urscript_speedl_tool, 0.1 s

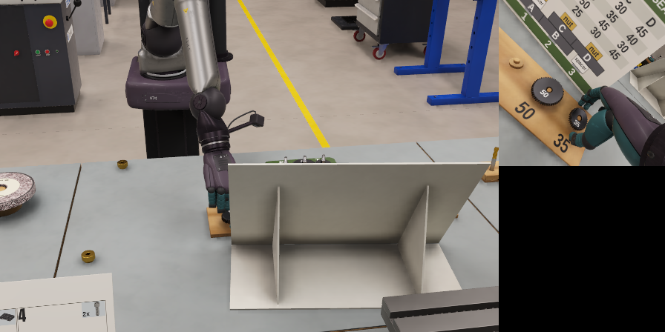R -36 670 1053, 0 100 0, 32 0 -95, 56, tips 15 11 124, 23 83 125, 6 82 125, -10 41 66, -21 39 59. Base. Camera 699, 0 47 88, 100 0 0

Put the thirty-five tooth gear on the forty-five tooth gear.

speedl(in_tool([0.000, 0.000, 0.000, 0.00, 0.00, 0.00]), a=5)
rq_move(140)
set_thumb([0.004, 0.120, 0.000])
set_index([0.001, -0.117, 0.003])
set_middle([0.000, -0.118, 0.000])
set_ring([0.000, 0.000, 0.000])
set_little([0.000, 0.000, 0.000])
set_base([0.000, 0.000, 0.00])
